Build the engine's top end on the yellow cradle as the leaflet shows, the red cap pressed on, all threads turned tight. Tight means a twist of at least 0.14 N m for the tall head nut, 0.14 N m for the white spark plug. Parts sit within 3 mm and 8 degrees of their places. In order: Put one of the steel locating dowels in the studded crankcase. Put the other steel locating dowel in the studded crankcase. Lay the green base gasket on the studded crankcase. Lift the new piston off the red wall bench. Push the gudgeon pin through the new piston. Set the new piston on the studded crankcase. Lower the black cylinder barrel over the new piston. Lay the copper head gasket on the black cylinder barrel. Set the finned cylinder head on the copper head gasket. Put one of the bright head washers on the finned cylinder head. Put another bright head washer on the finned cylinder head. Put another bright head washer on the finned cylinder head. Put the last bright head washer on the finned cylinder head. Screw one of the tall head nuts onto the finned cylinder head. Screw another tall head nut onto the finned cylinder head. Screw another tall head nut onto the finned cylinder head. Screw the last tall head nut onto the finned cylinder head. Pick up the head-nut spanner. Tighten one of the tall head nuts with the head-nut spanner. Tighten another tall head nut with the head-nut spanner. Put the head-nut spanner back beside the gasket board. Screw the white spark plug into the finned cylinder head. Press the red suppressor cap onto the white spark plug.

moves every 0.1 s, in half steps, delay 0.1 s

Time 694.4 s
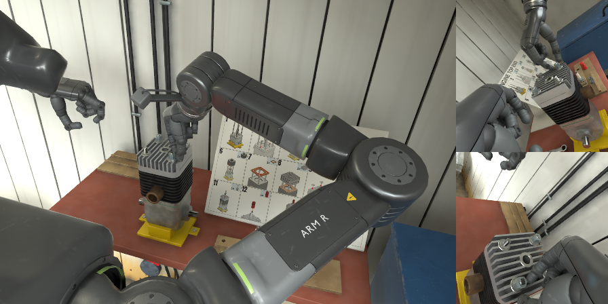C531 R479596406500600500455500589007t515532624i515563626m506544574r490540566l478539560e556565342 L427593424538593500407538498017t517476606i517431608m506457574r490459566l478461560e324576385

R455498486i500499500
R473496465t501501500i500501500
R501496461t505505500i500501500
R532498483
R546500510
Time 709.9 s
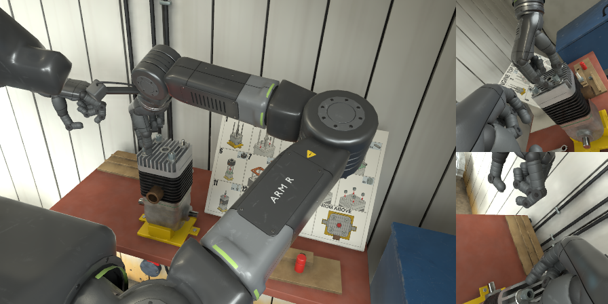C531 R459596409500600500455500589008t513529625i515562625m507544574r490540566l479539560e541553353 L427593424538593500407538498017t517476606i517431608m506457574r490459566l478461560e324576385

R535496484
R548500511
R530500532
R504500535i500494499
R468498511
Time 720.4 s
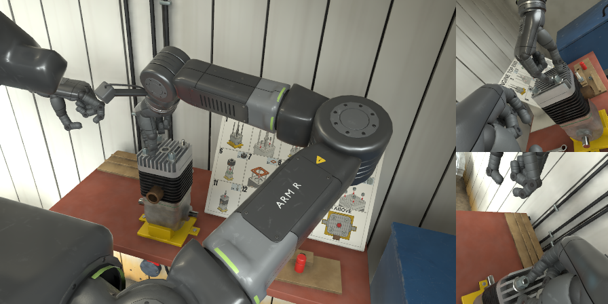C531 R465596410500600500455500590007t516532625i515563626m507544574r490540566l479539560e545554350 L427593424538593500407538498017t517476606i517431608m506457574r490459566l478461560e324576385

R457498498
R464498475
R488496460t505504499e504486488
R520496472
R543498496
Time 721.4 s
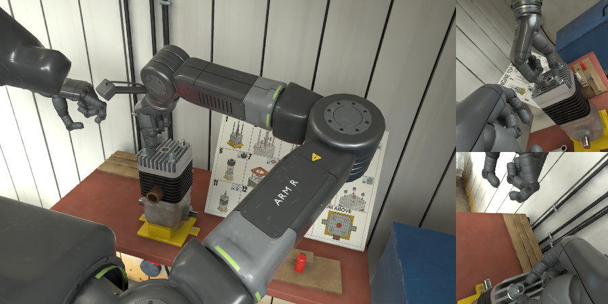C531 R462596412500600499456500590008t514530624i515562625m507544574r490540566l479539560e543554352 L428593424538593500407538498017t517476606i517431608m506457574r490459566l478461560e324576386

R497496480t504504500
R519496489t504506500
Rt501502500
hold
hold
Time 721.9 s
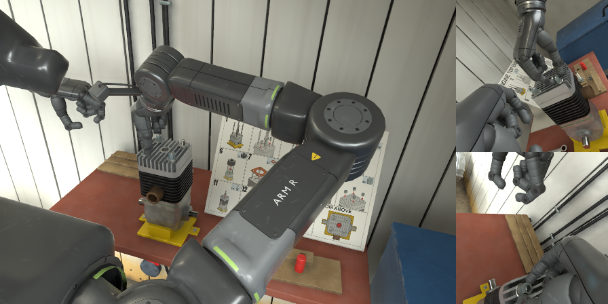C531 R462596409500600500456500590006t516532624i515562625m507544574r490540566l479539560e543554351 L427593424538593500407538498017t517476606i517431608m506457574r490459566l478461560e324576385

hold
Rt499500500
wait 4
R499498496
R492498484
R493498475e498488494
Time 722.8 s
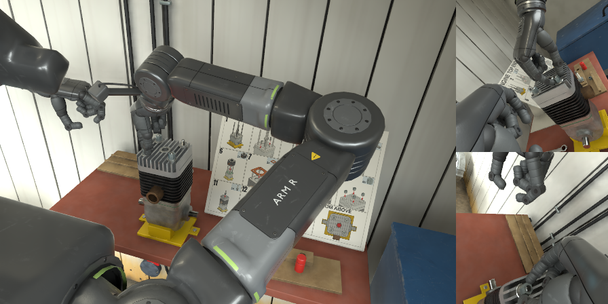C531 R461596409500600500456500590006t515532624i515562625m507544574r490540566l479539560e543554351 L427593424538593500407538498017t517476606i517431608m506457574r490459566l478461560e324576385

R515498488
R536498511i500499500
R527500529
R503500533i500494499
R470498512i500498499
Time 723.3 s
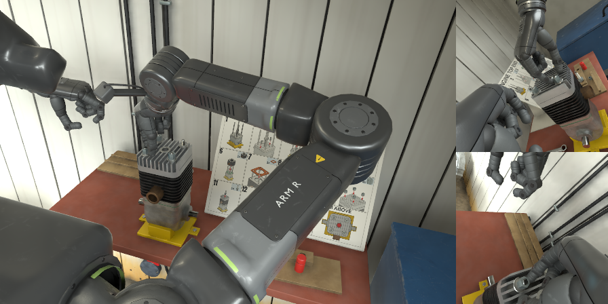C531 R464596411500600500455500590007t515532624i515563626m507544574r490540566l479539560e544554351 L428593424538593500407538498017t517476606i517431608m506457574r490459566l478461560e324576386

R457498485
R473496465i500501500
R501496461t507505499
R533498484t503503500
R546498510t501500500e521508482
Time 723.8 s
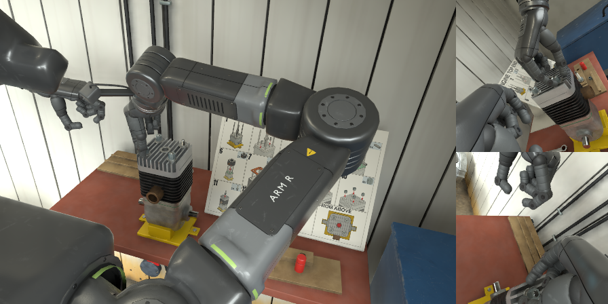C531 R460596406500600500455500589006t515532624i515562625m507544574r490540566l479539560e544553351 L427593424538593500407538498017t517476606i517431608m506457574r490459566l478461560e324576385

R529500530t499500500
R506500536i499495499
R470498512
R457498485i500499500
R472496463
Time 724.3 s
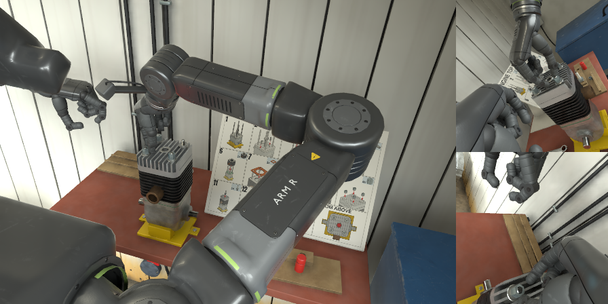C531 R461596412500600500456500590008t509530624i515562625m507544574r490540566l479539560e541553353 L428593424538593500407538498017t517476606i517431608m506457574r490459566l478461560e324576385

R498496458t510503500
R530496483
R546498510t501501500
R529500530e508508497
R511502538e484498514
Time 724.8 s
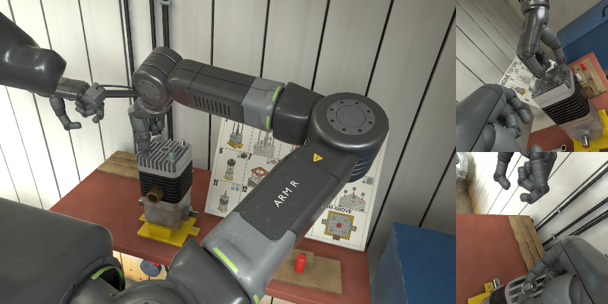C531 R461595407499600500454500589007t516532624i517565626m507544574r490540566l479539560e545554350 L427592423538593501408538498017t517476606i517431608m506457574r490459566l478461560e324576385

R473500514
R457496487
R479494477t501500500
R506496481t507503500
R518498492t505505499
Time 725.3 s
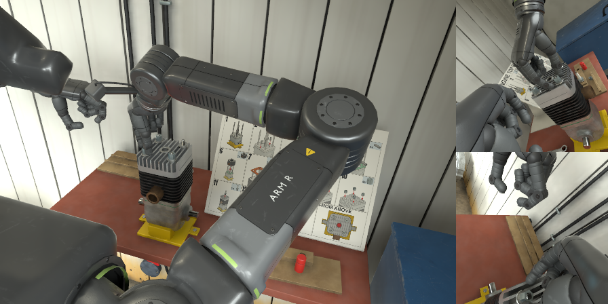C531 R459596410500600500455500589010t512528625i515562626m507544574r490540566l479539560e541553353 L428593424538593500407538498017t517476606i517431608m506457574r490459566l478461560e324576386

Rt501502500
hold
Rt499499500
hold
hold
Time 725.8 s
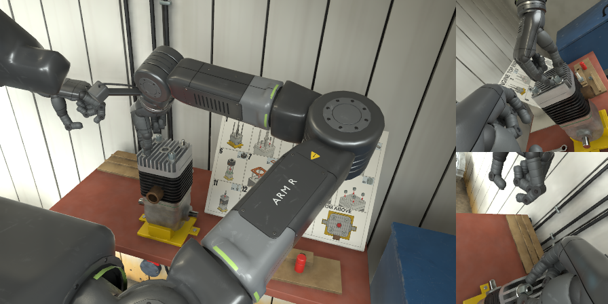C531 R461596409500600500455500590007t515531624i515562626m507544574r490540566l479539560e543553351 L427593424538593500407538498017t517476606i517431608m506457574r490459566l478461560e324576385

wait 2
R501498496
R497498484
R495498474
R515498488
R536498511
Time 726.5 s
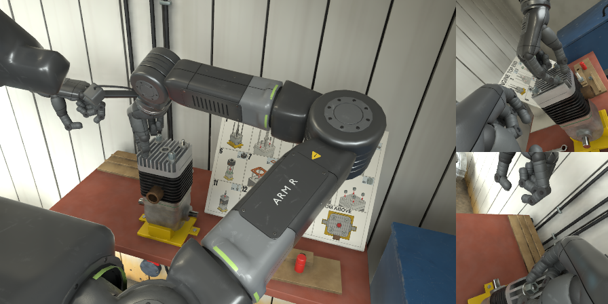C531 R461596407500600500455500589008t515531624i516564626m507544574r490540566l479539560e544553350 L427593424538593500407538498017t517476606i517431608m506457574r490459566l478461560e324576385

R528498531
R505500532i500494498
R470498512i500498499e471486521
R457498485
R473496465t501501500
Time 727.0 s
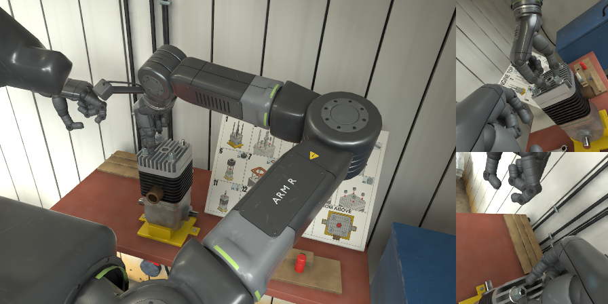C531 R460596411500600500456500590010t508527624i516561625m507544574r490540566l479539560e541552353 L428593424538593500407538498017t517476606i517431608m506457574r490459566l478461560e324576386

R501496460t508505500i500501501
R533496484t503503500
R546498511t501501500
R529500530t499500500
R505502534
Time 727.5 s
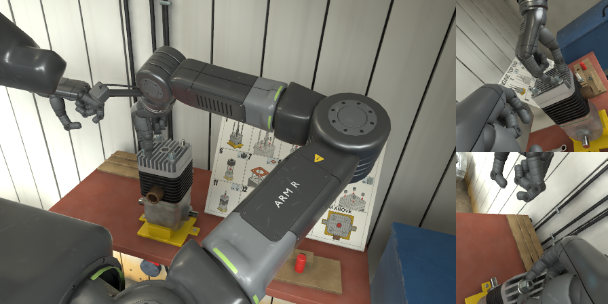C531 R464596410500600500455500590007t516532624i516564626m507544574r490540566l479539560e545554350 L427593424538593500407538498017t517476606i517431608m506457574r490459566l478461560e324576386

R470498512
R457498485
R475496464
R498496458t508504500e511490483
R532496483e525498474
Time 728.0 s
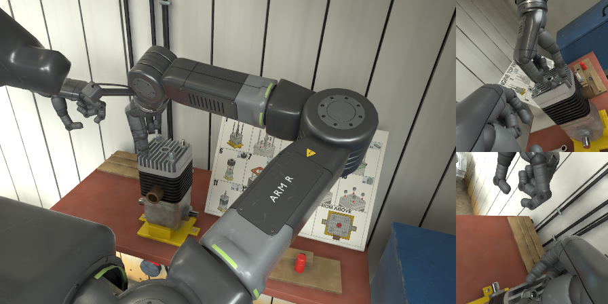C531 R459596407500600500455500589007t514531625i516563626m507544574r490540566l479539560e542552351 L427593424538593500407538498017t517476606i517431608m506457574r490459566l478461560e324576385

R546498510t501501500
R530500532
R507502538i499494498
R470500512
R457498485i499500500
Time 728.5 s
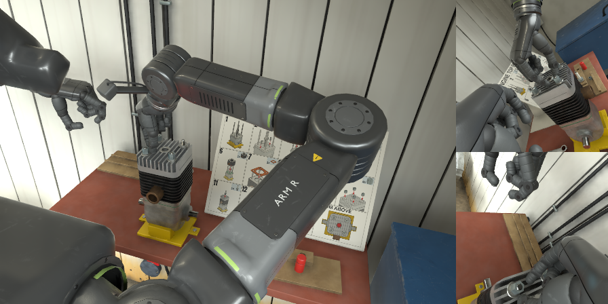C531 R463596412500600499455500590006t515532625i516562625m507544574r490540566l479539560e544554351 L428593424538593500407538498017t517476606i517431608m506457574r490459566l478461560e324576386

R479496477t502501500
R507496483i500501500
R518496492t505505499
Rt501502500
Rt500500499
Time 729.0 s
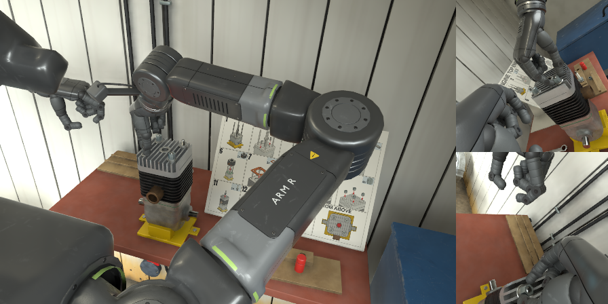C531 R461596409500600500456500590006t516532624i515562625m507544574r490540566l479539560e543553351 L427593424538593500407538498017t517476606i517431608m506457574r490459566l478461560e324576385

Rt499499500
R501496497
R501490497
R503482497t500499500i500501500
R504470492
R506466485502496499500
